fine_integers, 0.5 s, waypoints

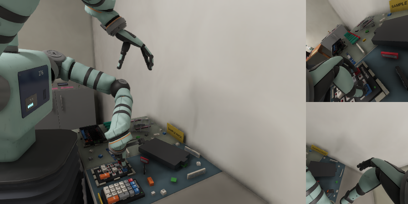R 405 3 1225, 0 0 -100, 100 0 0, 81, tips 13 -10 103, 18 89 104, 3 90 105. L 352 39 827, 15 0 -99, 37 -93 6, 16, tips 14 -19 91, 14 -60 92, 6 -37 61. Base. Camera 390 -612 1297, 12 95 -30, 99 -12 2
40509,289,122470,-22208,-22212,12,8060,1259,-1033,10330,1784,8897,10429,338,8962,10529,35183,3881,82717,30422,5966,2341,1646,1358,-1903,9053,1389,-5966,9162,566,-3653,6140,0,0,0

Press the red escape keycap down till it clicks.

40451,416,122487,-22205,-22211,24,8060,1258,-1031,10331,1784,8896,10429,337,8961,10529,35143,3740,81088,30233,5919,2400,1721,1357,-1888,9053,1382,-5990,9186,567,-3668,6149,-6,-1,0
